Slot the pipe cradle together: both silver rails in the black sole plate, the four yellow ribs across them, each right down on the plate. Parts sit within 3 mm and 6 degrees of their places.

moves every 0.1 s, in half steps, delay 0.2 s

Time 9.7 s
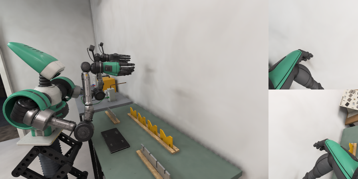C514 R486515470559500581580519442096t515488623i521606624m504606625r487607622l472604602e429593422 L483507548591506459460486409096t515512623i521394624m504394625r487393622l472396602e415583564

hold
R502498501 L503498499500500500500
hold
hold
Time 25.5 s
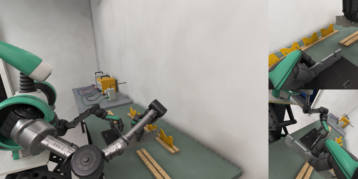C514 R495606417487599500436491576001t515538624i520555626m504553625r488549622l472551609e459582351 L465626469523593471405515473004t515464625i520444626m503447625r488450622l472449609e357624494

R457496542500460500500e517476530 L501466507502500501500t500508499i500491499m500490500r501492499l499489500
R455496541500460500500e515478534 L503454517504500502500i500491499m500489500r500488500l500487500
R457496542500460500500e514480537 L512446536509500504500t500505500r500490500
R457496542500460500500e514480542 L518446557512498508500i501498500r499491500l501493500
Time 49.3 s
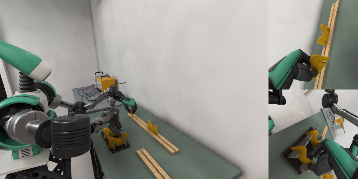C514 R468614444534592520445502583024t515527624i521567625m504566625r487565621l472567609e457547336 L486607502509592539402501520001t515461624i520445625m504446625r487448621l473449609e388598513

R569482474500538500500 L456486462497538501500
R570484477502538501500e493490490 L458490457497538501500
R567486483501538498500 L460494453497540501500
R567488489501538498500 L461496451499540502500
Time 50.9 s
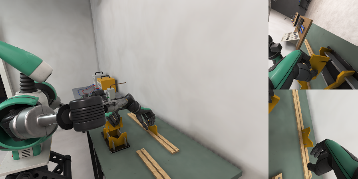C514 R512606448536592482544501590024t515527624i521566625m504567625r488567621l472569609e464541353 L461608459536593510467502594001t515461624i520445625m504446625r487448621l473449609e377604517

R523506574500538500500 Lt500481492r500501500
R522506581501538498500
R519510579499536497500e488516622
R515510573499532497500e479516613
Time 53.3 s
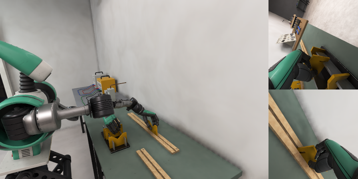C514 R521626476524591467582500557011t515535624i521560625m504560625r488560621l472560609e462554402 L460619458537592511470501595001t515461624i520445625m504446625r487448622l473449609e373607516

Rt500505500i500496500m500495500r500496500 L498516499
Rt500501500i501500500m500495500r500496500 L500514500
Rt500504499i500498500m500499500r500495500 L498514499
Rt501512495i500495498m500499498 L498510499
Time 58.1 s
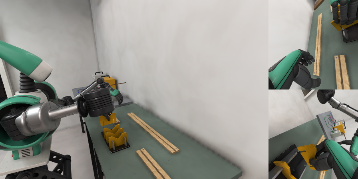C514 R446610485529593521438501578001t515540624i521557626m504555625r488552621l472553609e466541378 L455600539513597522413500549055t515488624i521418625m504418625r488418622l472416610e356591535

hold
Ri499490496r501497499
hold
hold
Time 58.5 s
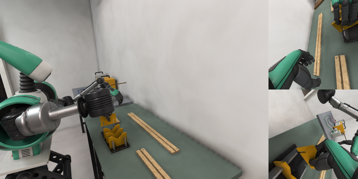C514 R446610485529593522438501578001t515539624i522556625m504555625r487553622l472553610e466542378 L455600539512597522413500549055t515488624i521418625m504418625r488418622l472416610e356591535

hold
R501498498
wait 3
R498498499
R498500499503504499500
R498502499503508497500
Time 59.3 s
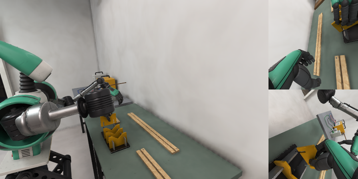C514 R446610485529593522438501578001t515539624i522556625m504555625r488553622l472553610e466542378 L455600539512597522413500549055t515488624i521418625m504418625r488418622l472416610e356591535

R498504499504510495500
R498504499503510497500
R498504499505508498500
R498504499
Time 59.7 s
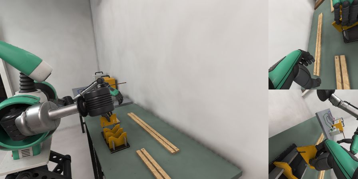C514 R446611485532592522442501581001t515539624i522556625m504555625r488553622l472553610e466541378 L455600539512597522413500549055t515488624i521418625m504418625r488418622l472416610e356591535

R498506499503502499500
R500512500e499502506
R498518499t499518493m501495498r500496498e499500506
R500522500e500510509
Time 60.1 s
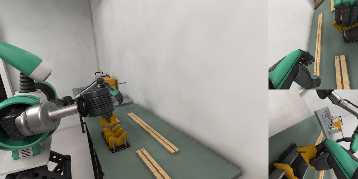C514 R446613485533592523445499583001t515539624i522556625m504555625r488553622l472553609e466541378 L455600539512597522413500549055t515488624i521418625m504418625r488418622l472416610e356591535

R499526497e502518505
R499524497e501518507
R499522497
R498520499
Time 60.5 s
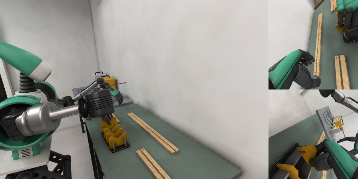C514 R446617485533592523445499583001t515539624i522556625m505554625r488552621l472553609e467543379 L455600539512597522413500549055t515488624i521418625m504418625r488418622l472416610e356591535

R498522499
R500520500
R500520500
R498514499
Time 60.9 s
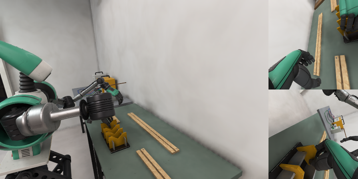C514 R446622485533592523445499583001t515539624i522556625m505554625r488552621l472553609e467546379 L455600539512597522413500549055t515488624i521418625m504418625r488418622l472416610e356590535

R498508499
hold
hold
hold
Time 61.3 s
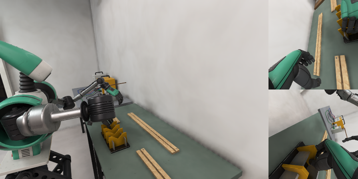C514 R446625485533591523444499583001t515539624i522556625m505554625r487552621l472553609e467548380 L455600539512597522413500549055t515488624i521418625m504418625r488418622l472416610e356590535

R501504498t500509497i499495498m500498499r500498499
R501502498t501500500i500500501m500499500r500499500
Rt500499500i500501500m500501500r500501500l500501500
R500500500t500499500i500502500m500502500r500502500l500502500
R500492500t500498500m500503500r500503500l500503500
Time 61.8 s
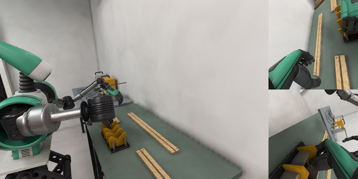C514 R446625485533591523444499583003t515538625i522557626m505555626r487553622l472553609e467548380 L455600539512597522413500549055t515488624i521418625m504418625r488418622l472416610e356590535

R500478500t500498500i500503500m500503500r500503500l500504500
R501458498t500491500i500508500m500508500r500509500l500509500
R504442495500502500500t500491500i500508500m500509500r500509500l500513500e495460491
R513430486499506502500i500505500r500509500
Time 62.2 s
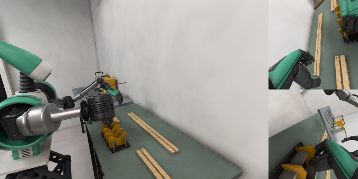C514 R446624485533592523445499583007t515536625i521559625m505558625r487556622l472556609e467547380 L455600539512597522413500549055t515488624i521418625m504418625r488418622l472416610e356590535

R527426475497508501500t500500499i500499500m499500500r500502500l500503500
R543426460499512502500t500496500i500503500m500504500r500506500l500505500
R554430445498516504500t500491500i500509500m500509500r500510500l500510500
R562434436498520504500t500485500i500515500m500515500r500515500l500515500e487474423
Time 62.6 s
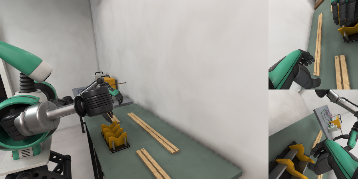C514 R450609482533592521448499585022t515529624i521565625m504565625r487565621l472567610e466539375 L455600539512597522413500549055t515488624i521418625m504418625r488418622l472416610e356591535

R568438434498522504500t500487500i500513500m500513500r500512500l500512500
R571446431498524504500
R572456430497524505500m500503500r500503500
R578466426497524505500
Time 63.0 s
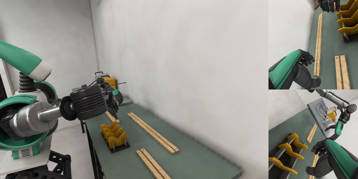C514 R463596469534593516460498592052t515514625i521580626m504581626r487580622l472583610e464534359 L455599539512597522413500549055t515488624i521418625m504418625r488418622l472416610e356590535

R581474425497524505500e477506435
R578486426497524505500e478506443
R571492431498522504500
R556496446498518504500
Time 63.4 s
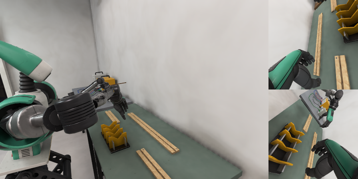C514 R476590455532594510474498597055t515512625i521582625m504582626r487582622l472584610e460536345 L455600539512597522413500549055t515488624i521418625m504418625r488418622l472416610e356590535

R536500464499512502500
R518500484
hold
hold
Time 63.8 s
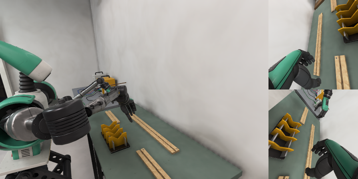C514 R488589444531595506487498599055t515512625i521582625m504582626r487582622l472584610e456538337 L455600539512597522413500549055t515488624i521418625m504418625r488418622l472416610e356590535

hold
hold
hold
hold
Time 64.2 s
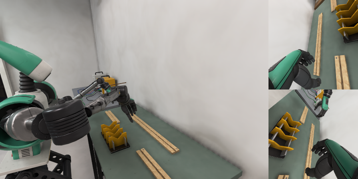C514 R489589444531595506487498599055t515512625i521582625m504582626r487582622l472584610e456538336 L455600539512597522413500549055t515488624i521418625m504418625r488418622l472416610e356590535

hold
hold
hold
hold
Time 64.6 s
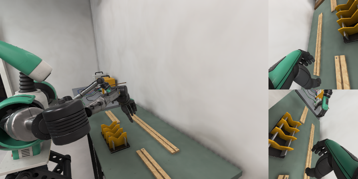C514 R489589444531595506487498599055t515512625i521582625m504582626r487582622l472584610e456538336 L455600539512597522413500549055t515488624i521418625m504418625r488418622l472416610e356590535

hold
hold
hold
hold
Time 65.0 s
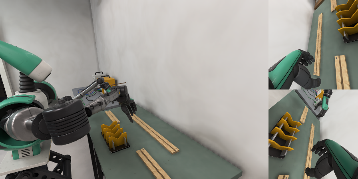C514 R489589444531595506487498599055t515512625i521582625m504582626r487582622l472584610e456538336 L455600539512597522413500549055t515488624i521418625m504418625r488418622l472416610e356590535

done
